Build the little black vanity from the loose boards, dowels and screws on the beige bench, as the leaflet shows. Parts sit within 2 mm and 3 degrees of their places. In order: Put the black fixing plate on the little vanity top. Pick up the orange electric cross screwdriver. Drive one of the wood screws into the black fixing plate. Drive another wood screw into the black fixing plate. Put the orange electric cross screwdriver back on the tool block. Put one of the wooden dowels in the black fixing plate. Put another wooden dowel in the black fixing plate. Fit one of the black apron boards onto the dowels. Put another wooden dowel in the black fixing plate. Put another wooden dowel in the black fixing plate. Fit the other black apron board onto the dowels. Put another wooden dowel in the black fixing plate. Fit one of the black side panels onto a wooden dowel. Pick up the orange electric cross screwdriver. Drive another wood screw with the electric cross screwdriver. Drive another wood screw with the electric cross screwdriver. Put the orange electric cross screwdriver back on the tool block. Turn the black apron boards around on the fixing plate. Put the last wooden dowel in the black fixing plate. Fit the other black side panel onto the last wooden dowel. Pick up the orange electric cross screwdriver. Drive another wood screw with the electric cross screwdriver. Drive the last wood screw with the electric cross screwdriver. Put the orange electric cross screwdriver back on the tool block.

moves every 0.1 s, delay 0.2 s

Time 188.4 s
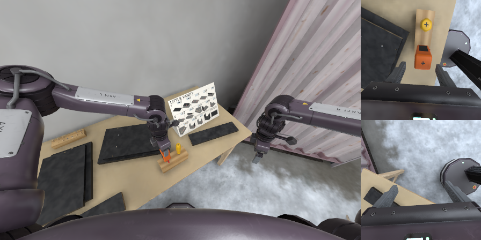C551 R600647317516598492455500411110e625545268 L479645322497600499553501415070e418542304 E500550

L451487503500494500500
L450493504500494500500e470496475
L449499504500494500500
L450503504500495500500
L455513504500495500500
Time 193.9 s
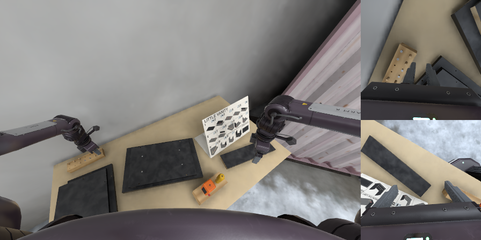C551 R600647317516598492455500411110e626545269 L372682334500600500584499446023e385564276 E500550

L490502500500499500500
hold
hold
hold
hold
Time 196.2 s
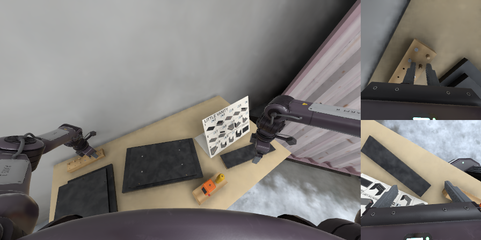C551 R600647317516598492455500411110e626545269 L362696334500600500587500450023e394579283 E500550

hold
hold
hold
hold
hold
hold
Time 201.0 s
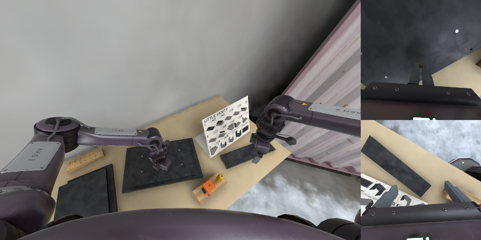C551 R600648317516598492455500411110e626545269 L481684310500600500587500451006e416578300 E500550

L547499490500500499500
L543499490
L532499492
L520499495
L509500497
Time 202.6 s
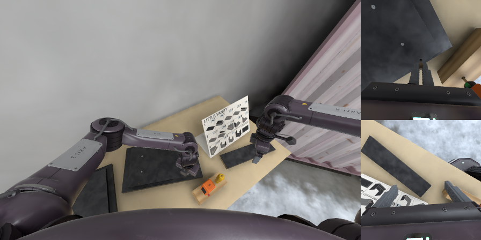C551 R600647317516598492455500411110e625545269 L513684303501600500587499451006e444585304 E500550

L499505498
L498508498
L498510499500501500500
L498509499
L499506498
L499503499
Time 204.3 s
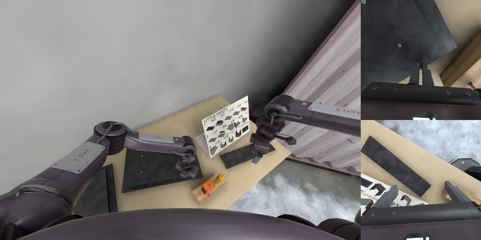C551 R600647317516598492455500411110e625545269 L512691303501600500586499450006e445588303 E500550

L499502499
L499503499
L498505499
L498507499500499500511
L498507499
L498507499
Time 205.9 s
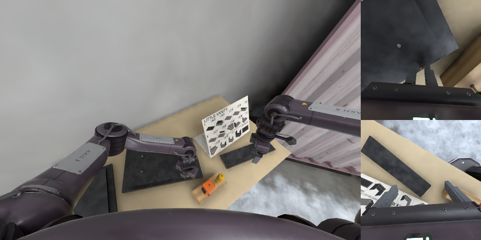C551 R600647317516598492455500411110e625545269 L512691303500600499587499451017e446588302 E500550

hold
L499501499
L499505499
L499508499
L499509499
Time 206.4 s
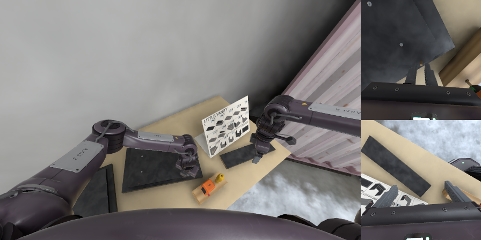C551 R600647317516598492455500411110e625545269 L512688303500600500587500451017e445587303 E500550

L499509499
L498511499
L498513499
L498512499
hold
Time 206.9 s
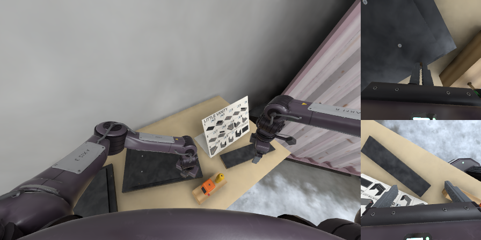C551 R600647318516598492455500411110e625545270 L513690304500600500587500450005e446588303 E500550

L498509499
L498505499500500500519
L498497499
L498488499
L499482499
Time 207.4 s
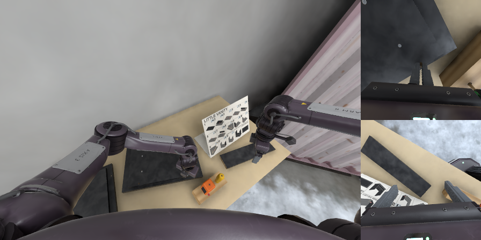C551 R600648318516598492455500411110e625545270 L513690304500600500587500450005e446588303 E500550

L499483498
L499490498
hold
hold
L499501499500500500476
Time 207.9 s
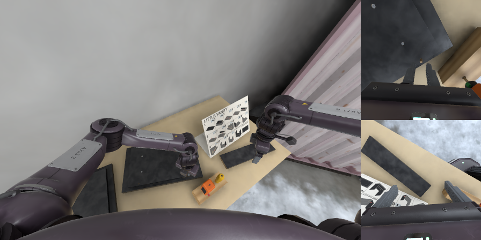C551 R600647317516598492455500411110e625545269 L512684303500600500587500450024e444585304 E500550

L499502499
L499503499
L500504499
L500505499
L499506499500501500500
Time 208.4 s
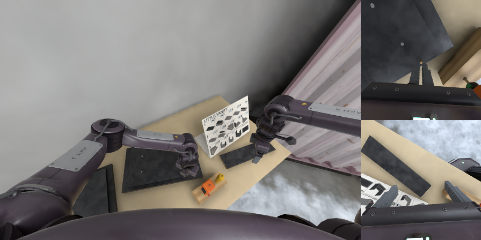C551 R600647317516598492455500411110e625545269 L512685303500600500587500450000e444586304 E500550

L499506499
L499506499
L499505499
L499503499
L499501499
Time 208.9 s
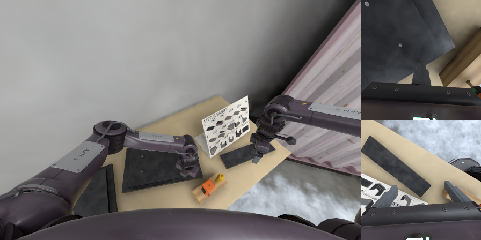C551 R600647317516598492455500411110e625545269 L512689303500600500586500450000e445587303 E500550

hold
hold
L499500499
L499502499
L499505499
L499506500
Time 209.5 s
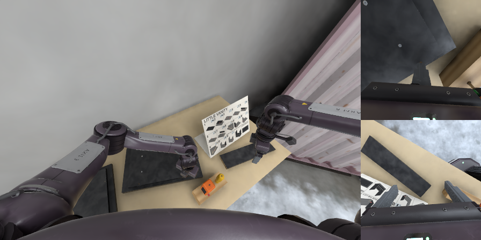C551 R600647317516598492455500411110e625545269 L512690303500600500586500450000e445588303 E500550

L499509500
L499512500
L499513500
hold
L499514500
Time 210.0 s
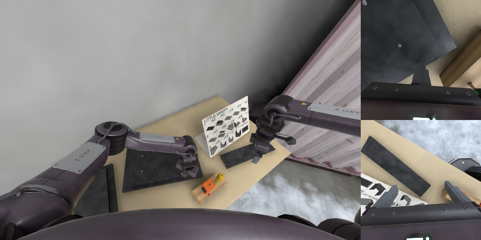C551 R600648318516598492455500411110e625545270 L513690304500600500586500450000e447588304 E500550

hold
hold
hold
L499513499
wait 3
L498506499500500500524
L498499499
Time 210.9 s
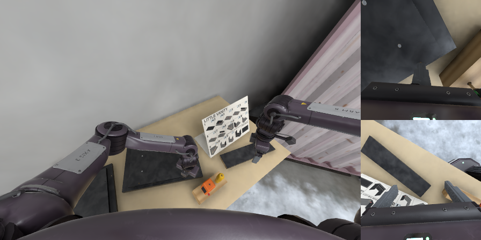C551 R600648318516598492455500411110e625545270 L513690304500600500586500450000e447588304 E500550

L498489499
L499480499
L499478498
L498483498
L499490499
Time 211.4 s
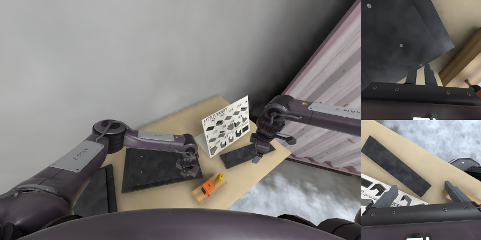C551 R600647317516598492455500411110e625545268 L512686303500600500586500450023e445586303 E500550

hold
hold
hold
L491500500
L481500502
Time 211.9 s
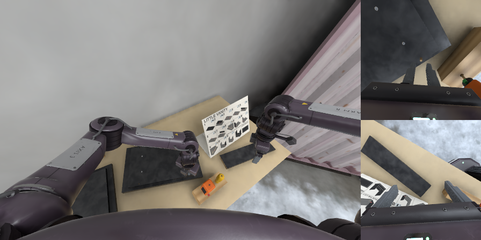C551 R600647317516598492455500411110e625545269 L512681303500600500586500450024e444584304 E500550

L468501507
L457501510
L450501511
L447502511
L447502511
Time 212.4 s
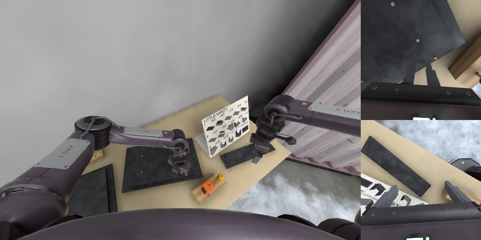C551 R600647317516598492455500411110e625545269 L499681307500600500586500450024e432582304 E500550

L448501511
L448501511
L447501511
L447501511e469487482
L446501511e472486482
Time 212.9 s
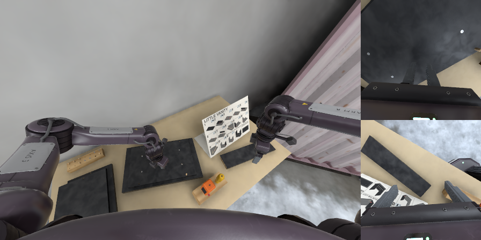C551 R600647317516598492455500411110e626545269 L471682313500600500586500450024e409576296 E500550

L447501511
L448501511
L447502511
L447501511
L448501512
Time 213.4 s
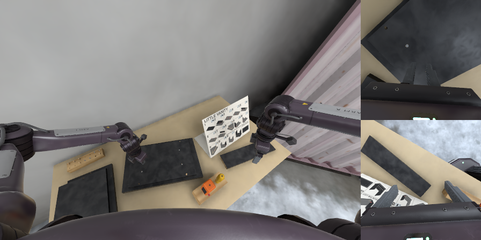C551 R600647317516598492455500411110e626545269 L442683320500600500586500450024e393570285 E500550

L448501512
L447501511
L448501511e496495495
L448501511500499500500
L448500512
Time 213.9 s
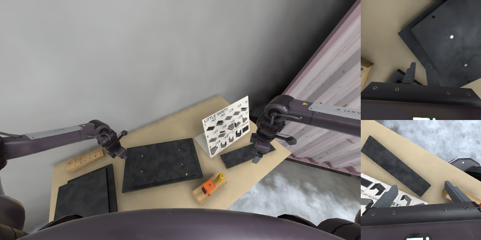C551 R600647317516598492455500411110e626545269 L413684328500600500586500450024e386567277 E500550

L448501511
L449501511
L451500510
L455500509
L467500507
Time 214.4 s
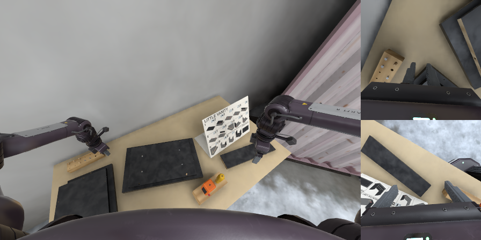C551 R600647317516598492455500411110e626545269 L384685335500600499587499450024e386567277 E500550

L479499505
L489499501
hold
L501499499501500500500
hold
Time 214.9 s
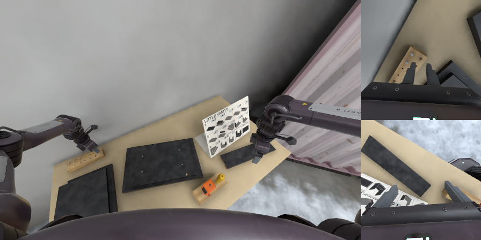C551 R600647317516598492455500411110e626545268 L368685338500600499587499450024e390570281 E500550

hold
hold
hold
L501499498
L502499498
hold
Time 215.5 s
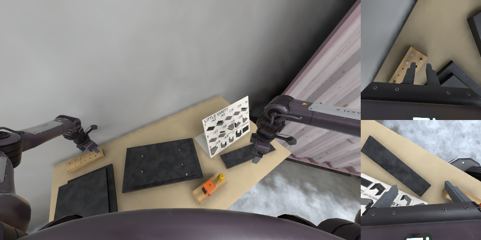C551 R600647317516598492455500411110e626545269 L368685339500600500587500450024e390570281 E500550

hold
hold
L500503499
L501508499
L501513499
L501516499
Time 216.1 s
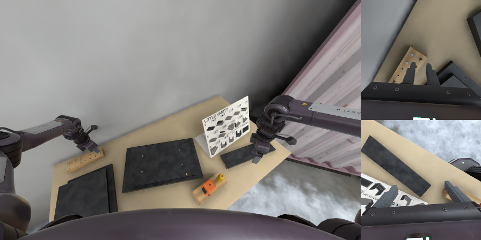C551 R600647317516598492455500411110e626545269 L368686339500600500587500450024e390571281 E500550

L501516499
L501513499500501501500
L500509498
L500505499500500500500
hold
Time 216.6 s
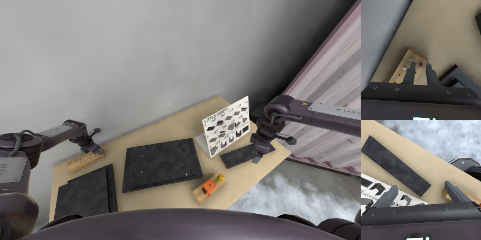C551 R600647317516598492455500411110e626545269 L368695339500600500587500450024e395577284 E500550

L501499498
hold
L501499499500500500476
L501499499
hold
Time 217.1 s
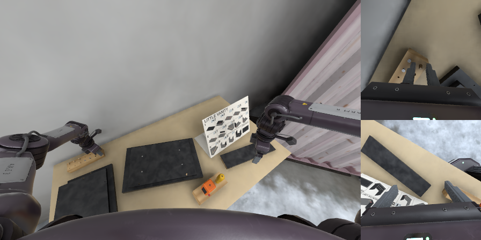C551 R600647317516598492455500411110e626545269 L368696339500600500586500450024e396579285 E500550

hold
hold
hold
hold
hold
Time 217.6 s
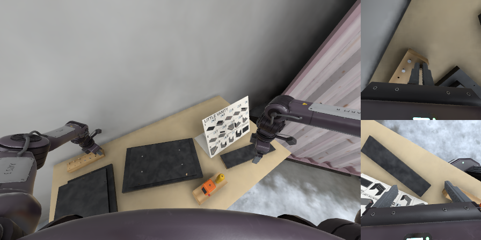C551 R600647317516598492455500411110e626545269 L368696339500600499586500450006e397579285 E500550

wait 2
L500496498
L501493498
L501489499
L501485499501500500500
L501481498
L501480498
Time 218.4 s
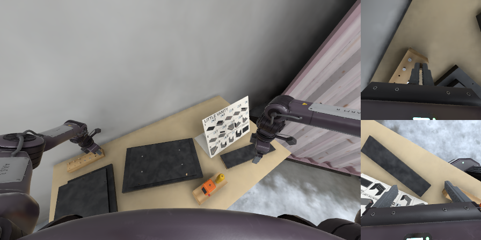C551 R600647317516598492455500411110e626545269 L368694339500600500586500450006e395577284 E500550

L501483499
L501488498
L500494498
hold
L501499499
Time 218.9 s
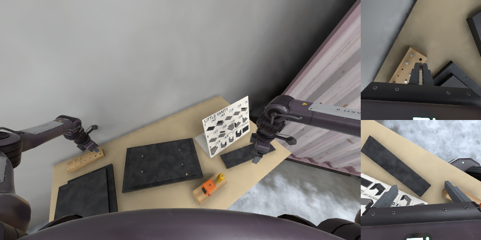C551 R600647317516598492455500411110e626545269 L368685339500600500586500450006e389570281 E500550

hold
L502498498
L507497495
L514497491
L525497483
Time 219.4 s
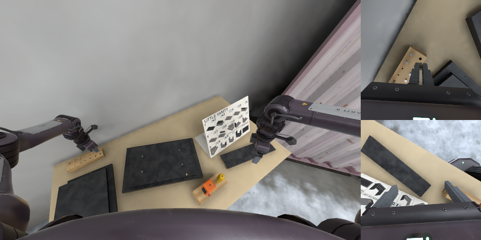C551 R600647317516598492455500411110e626545269 L369685338500600500586500450006e389570281 E500550

L536497477
L543497474
L546498471e491493486
L547499471e494495490
L547500471e496497493
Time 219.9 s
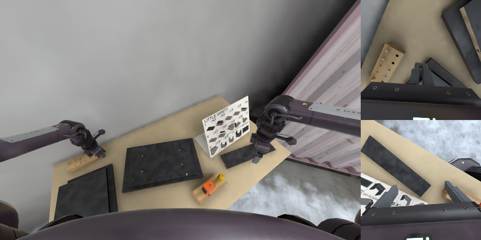C551 R600647317516598492455500411110e626545269 L386684328500600501586501450006e382565271 E500550

L547500471499499500500e498500496
L547500471
L546500471
L546499471
L547499471
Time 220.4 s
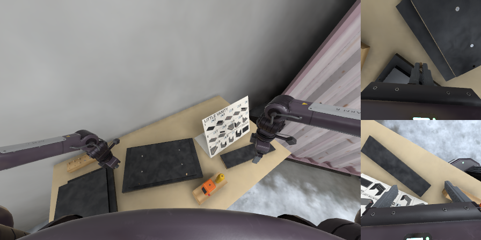C551 R600647317516598492455500411110e626545269 L412684312499600500587500451006e379564267 E500550

L546500471
L544500472
L541500475
L531500480e511507517
L519500487
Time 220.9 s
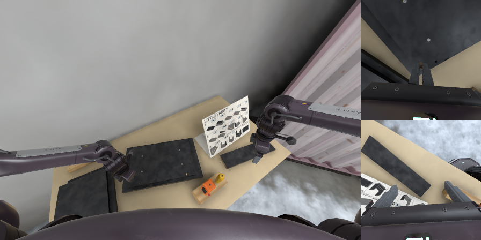C551 R600647318516598492455500411110e626545269 L437683296500600500587500451006e382568271 E500550

L509499494
hold
hold
L499500499
hold
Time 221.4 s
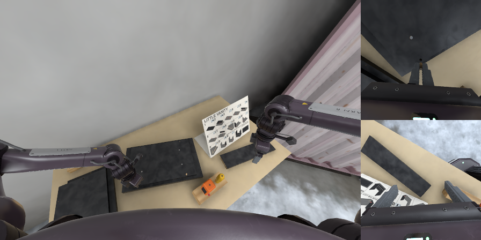C551 R600647317516598492455500411110e626545269 L444683292500600500587500451006e385570275 E500550

L499500499
hold
L499500499
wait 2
L499502499
L499505499
L500509499
L500511499500501500500
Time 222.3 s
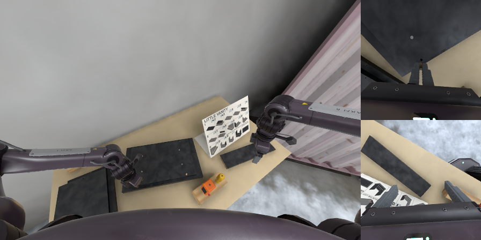C551 R600647317516598492455500411110e626545269 L444684292500600500587500451006e385570275 E500550

L500509499
L500506499
L500503499500500499500
hold
hold
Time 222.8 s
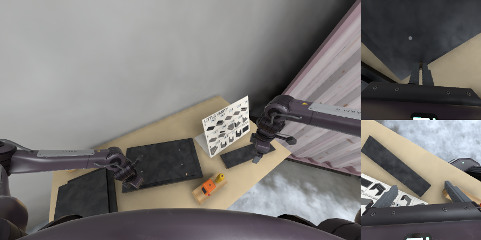C551 R600647317516598492455500411110e626545269 L444689291500600500586500450006e386573276 E500550

hold
L500500499
L500501499
L500502499
L500503499
L499503499
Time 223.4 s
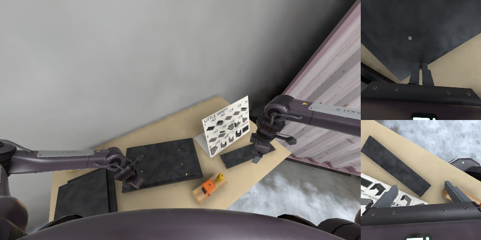C551 R600647317516598492455500411110e626545269 L444690292500600499587499450006e386573276 E500550

L499502499
L499502499
hold
hold
L499502499
L499504499
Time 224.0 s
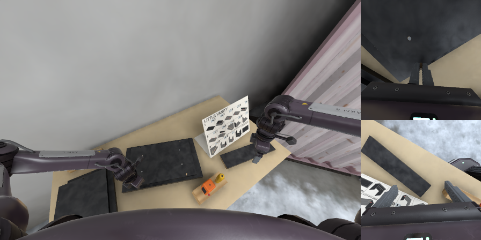C551 R600647318516598492455500411110e626545269 L444691292500600499586499450006e387574277 E500550

L499506499
L499508499500499501511
L499508499
L499507499500500500500
L499507499
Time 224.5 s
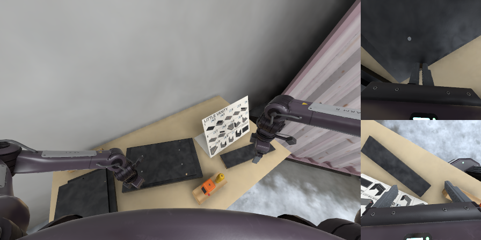C551 R600647318516598492455500411110e625545269 L444692292500600499587500450006e387574277 E500550

hold
hold
hold
L500497498
L500494498
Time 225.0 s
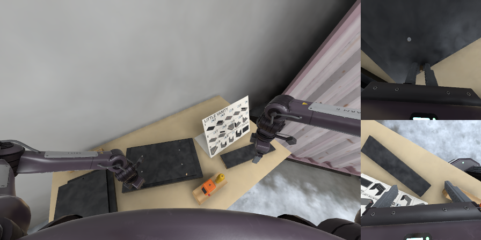C551 R600647317516598492455500411110e626545269 L444694291500600499587500450017e388575277 E500550

L499489499
L499484500501500500483
L500486500
L500491499
L500497498
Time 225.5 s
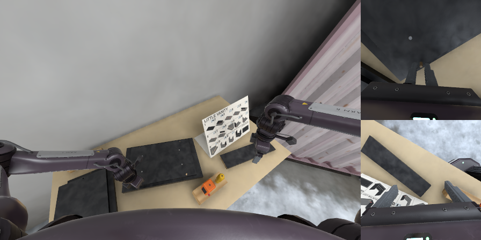C551 R600647317516598492455500411110e626545269 L444689291500600500587500450017e386573276 E500550

L499502498
L499506499
L500508499
L500509499
L500510499
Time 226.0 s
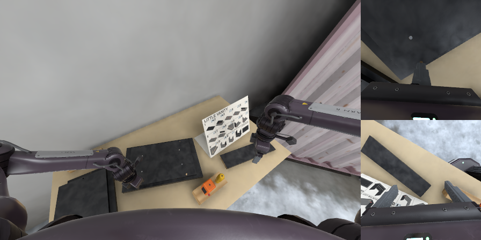C551 R600647318516598492455500411110e626545269 L444689291500600500587500450000e386573276 E500550

L500513499
L500514499
L500515499
hold
L500512498
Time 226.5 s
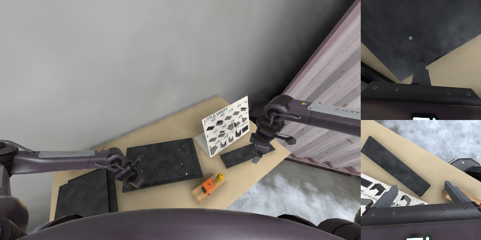C551 R600648318516598492455500411110e625545271 L444690293499600501587501450000e386574278 E500550

L500508499499500499524
L500500499
L500491499
L500484498501500500500
L500483498
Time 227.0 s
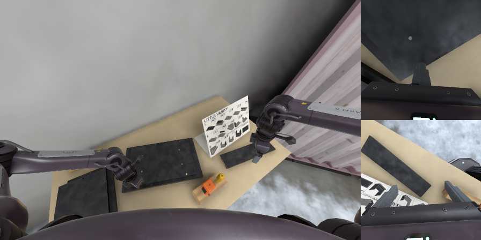C551 R600647318516598492455500411110e625545269 L444689292500600499587500450000e387573276 E500550

L500490498
hold
hold
hold
hold
